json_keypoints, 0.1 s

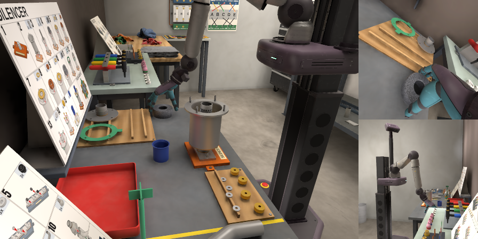R 515 -163 24, 0 0 -100, 100 -3 0, 96, tips 15 -12 123, 21 106 124, 4 107 125, -12 107 121, -28 105 102. Base. Camera 601 894 469, -14 -90 -42, -99 14 2
{"arm": {"points": [515.0, -163.2, 144.2, 457.1, -160.9, 24.2, 573.0, -164.7, 24.2], "thumb": [15.0, -12.4, 122.9], "index": [20.7, 105.7, 124.2], "middle": [4.0, 106.6, 125.4], "ring": [-12.5, 107.0, 121.4], "little": [-28.0, 104.6, 102.1]}, "base": [0.0, 0.0, 0.000]}

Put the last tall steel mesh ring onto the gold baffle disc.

{"arm": {"points": [515.1, -162.8, 144.0, 457.1, -160.8, 24.0, 573.1, -164.6, 24.0], "thumb": [15.0, -9.9, 123.4], "index": [20.7, 103.2, 124.8], "middle": [4.0, 104.0, 125.4], "ring": [-12.5, 104.0, 121.4], "little": [-28.0, 102.6, 103.1]}, "base": [0.0, 0.1, 0.000]}
